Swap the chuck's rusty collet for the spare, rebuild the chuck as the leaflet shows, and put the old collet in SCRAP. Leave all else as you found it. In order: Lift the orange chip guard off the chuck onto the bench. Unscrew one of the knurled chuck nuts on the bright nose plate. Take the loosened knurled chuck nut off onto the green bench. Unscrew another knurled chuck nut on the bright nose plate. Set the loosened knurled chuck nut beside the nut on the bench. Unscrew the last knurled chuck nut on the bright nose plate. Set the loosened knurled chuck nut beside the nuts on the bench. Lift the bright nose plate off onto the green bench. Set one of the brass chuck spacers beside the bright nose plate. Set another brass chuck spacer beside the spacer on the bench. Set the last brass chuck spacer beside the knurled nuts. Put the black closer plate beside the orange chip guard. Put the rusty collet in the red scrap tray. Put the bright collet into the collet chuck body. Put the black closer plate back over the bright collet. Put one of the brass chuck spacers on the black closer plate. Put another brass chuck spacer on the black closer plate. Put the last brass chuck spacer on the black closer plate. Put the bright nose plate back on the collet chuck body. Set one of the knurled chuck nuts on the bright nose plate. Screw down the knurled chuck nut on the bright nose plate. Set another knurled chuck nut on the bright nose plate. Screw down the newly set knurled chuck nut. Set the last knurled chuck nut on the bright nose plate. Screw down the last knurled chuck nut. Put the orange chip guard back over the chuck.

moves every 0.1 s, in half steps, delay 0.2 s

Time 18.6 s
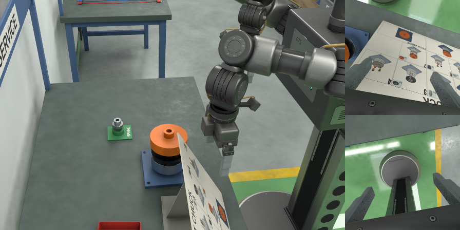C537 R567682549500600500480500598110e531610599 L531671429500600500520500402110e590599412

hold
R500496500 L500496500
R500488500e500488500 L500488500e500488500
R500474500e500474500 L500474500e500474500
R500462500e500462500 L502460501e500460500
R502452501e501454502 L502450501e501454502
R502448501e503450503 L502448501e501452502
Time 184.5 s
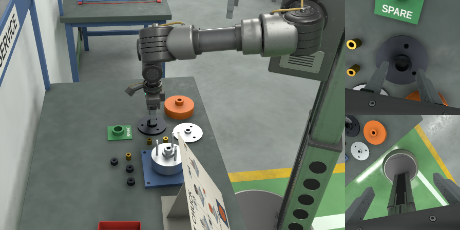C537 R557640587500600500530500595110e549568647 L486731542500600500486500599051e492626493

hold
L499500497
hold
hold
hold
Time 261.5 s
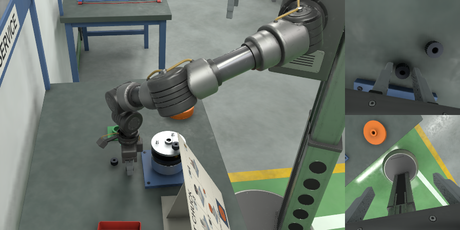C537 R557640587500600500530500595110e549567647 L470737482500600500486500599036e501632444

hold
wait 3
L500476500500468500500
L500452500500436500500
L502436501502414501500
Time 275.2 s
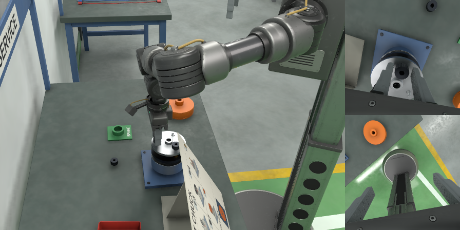C537 R557640587500600500530500595110e548567647 L492707485500600500471500596033e505611432

L502498501500372500500
L502498501500370500500
L500500500500372500500e501502498
L500500500500370500500
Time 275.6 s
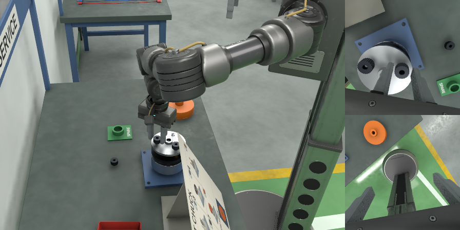C537 R557640587500600500530500595110e549567647 L492707485500600500412500547033e505613432

L500500500500372500500
L500500500500370500500
L500500500500372500500e501502498
L500500500500372500500
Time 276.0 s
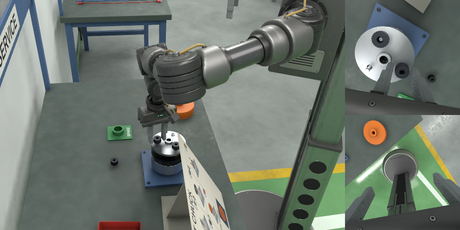C537 R557640587500600500530500595110e549567647 L492707485500600500408500461033e505614431

L500498500500398500484
hold
L502500501501512498500
L502500501500574500500
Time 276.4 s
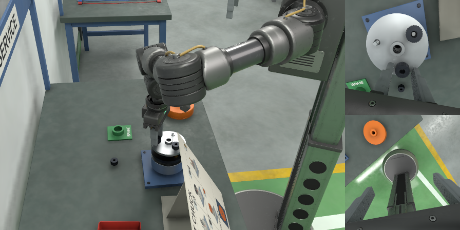C537 R557640587500600500530500595110e549567647 L492707485500600500471500404033e506615431

L500502500500614500500e498494504
L501502498500628500500
L501502498500630500500
L501502498500628500500e496490503
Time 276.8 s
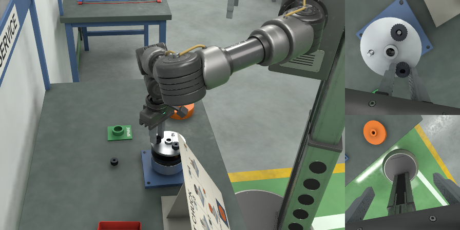C537 R557640587500600500530500595110e548567647 L492707485500600500427500431025e506615431

L499502497500630500500
L499502497500630500500
L499502497500630500500
L497502496500630500500
